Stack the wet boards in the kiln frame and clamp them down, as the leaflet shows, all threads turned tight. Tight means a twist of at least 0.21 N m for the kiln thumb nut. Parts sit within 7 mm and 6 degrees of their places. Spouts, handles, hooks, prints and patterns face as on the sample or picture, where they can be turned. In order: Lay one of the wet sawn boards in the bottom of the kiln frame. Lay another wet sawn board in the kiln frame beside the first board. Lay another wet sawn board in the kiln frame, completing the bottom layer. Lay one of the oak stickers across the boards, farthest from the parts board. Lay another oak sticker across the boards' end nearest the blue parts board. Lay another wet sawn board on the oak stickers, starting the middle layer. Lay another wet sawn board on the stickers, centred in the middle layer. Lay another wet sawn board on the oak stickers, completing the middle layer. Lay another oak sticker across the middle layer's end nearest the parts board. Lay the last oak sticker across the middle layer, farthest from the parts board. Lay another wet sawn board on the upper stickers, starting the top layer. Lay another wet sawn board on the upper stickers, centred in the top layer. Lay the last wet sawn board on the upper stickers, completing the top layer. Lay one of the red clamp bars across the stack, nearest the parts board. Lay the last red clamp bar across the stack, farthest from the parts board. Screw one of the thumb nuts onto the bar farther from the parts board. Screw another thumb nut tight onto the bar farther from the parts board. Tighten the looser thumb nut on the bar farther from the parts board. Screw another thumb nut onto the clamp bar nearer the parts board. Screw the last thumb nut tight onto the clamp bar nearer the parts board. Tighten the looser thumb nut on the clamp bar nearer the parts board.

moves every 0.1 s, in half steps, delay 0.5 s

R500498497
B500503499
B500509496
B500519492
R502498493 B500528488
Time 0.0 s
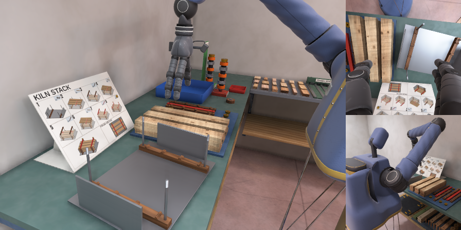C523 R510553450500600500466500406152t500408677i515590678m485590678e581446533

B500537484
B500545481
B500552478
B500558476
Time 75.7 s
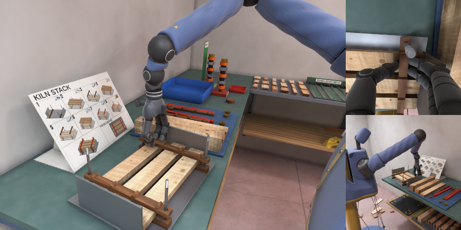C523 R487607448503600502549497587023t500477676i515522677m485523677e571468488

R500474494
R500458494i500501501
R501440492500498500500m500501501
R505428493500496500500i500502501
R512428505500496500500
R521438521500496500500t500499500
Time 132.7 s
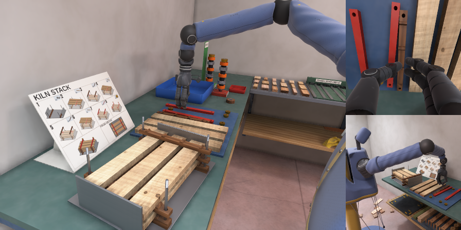C523 R517601536500600499463499407005t500485676i515513678m485513678e622482523

R500498497
hold
hold
R500496497
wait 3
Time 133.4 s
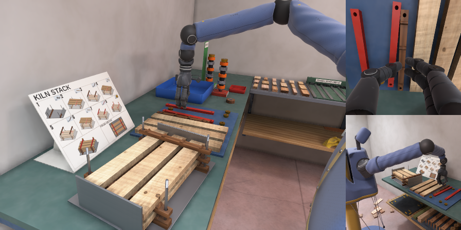C523 R517601536499600499463499407005t500485677i515513678m485513678e622482523

R500504497
R500514497
R500532497
R500548497
R500550497
R502540499e497548515
R502522496e502542514
R503510497
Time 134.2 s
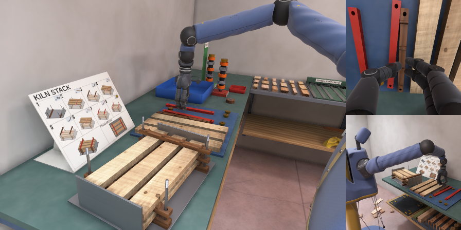C523 R517604536500600499463499407005t500485677i515513678m485513678e621484523

hold
hold
R503500500
R505500506
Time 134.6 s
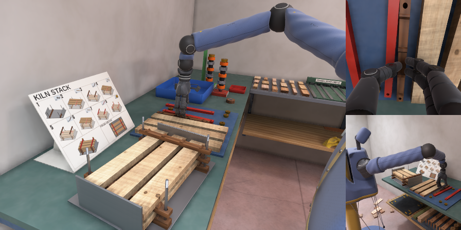C523 R517614536500600499462499407005t500485676i515513678m485513678e621492526

R506498510
R506498510t500498501
R505498506
Rt500494501i500504500m500504500
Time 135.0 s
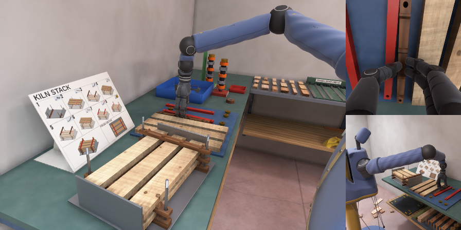C523 R517614536499600500463499407005t500486676i515513678m485513678e621492526

Rt500483501i500514500m500514500
R500498500t500478500i500518500m500517500
Rt500479500i500512500m500512500
Rt500485500i500505500m500505500
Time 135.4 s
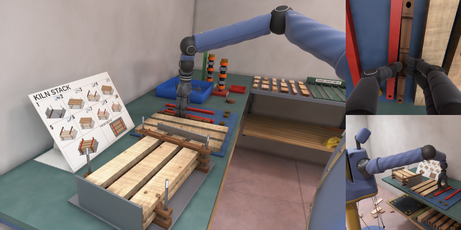C523 R518614538499600499463499407005t500486676i515514678m485514678e622492526

Rt500490500
Rt500495500i500499500
Rt500499500
Rt500502500
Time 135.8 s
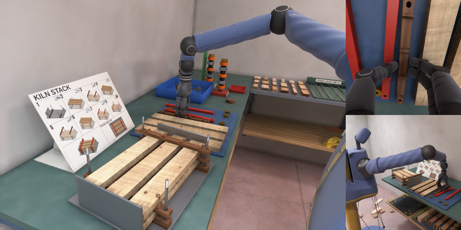C523 R518614539500600499463499407037t500469676i515529678m485528678e622493526

Rt500504501
Rt500507501
Rt500507500
hold
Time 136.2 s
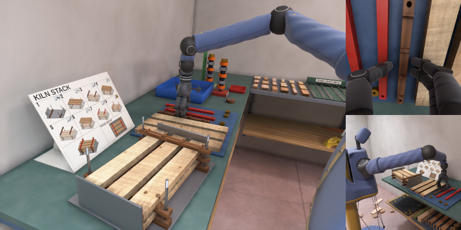C523 R518614539500600499462499407045t500461676i515529678m485529678e622493526

Rt500503500
hold
hold
R502498499
hold
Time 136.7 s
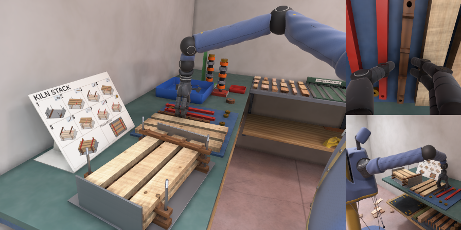C523 R518614539499600499463499407038t500468677i515529678m485529678e622493526

hold
hold
R502496499
hold
hold
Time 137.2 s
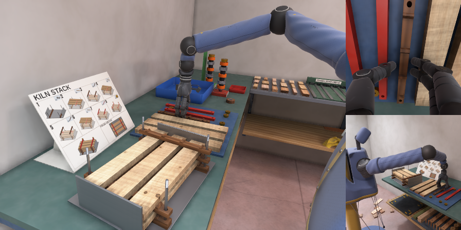C523 R519614539499600499463499407036t500470677i515529678m485529678e622493527

hold
R502496499
hold
hold
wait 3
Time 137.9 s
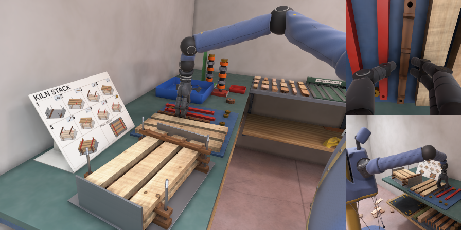C523 R519614539499600499463499407036t500470677i515529678m485529678e622493527

hold
R499498493500502500500t500502500i500499500m500498500
R498498491500504500500t500509497i500493498m500493498
R499500493500504500500t500503499i500498499m500498499
R499502496t500510497i500492498m500492498
R500506497t500498501i500500501m500500501
R500510497t500504500i500497500m500497500
R500508497t500495502i500503501m500503501
